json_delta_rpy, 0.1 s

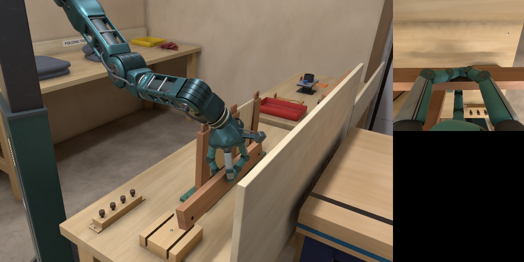R 256 -592 959, 6 -18 -98, -98 17 -10, 11, tips 0 -6 146, 4 3 151, -26 15 153. Base. Camera -242 -1106 1422, 54 73 -43, 81 -58 3

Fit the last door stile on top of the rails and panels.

{"arm": {"position": {"x": -0.3, "y": 1.2, "z": 8.4}, "grip": 0.14}}
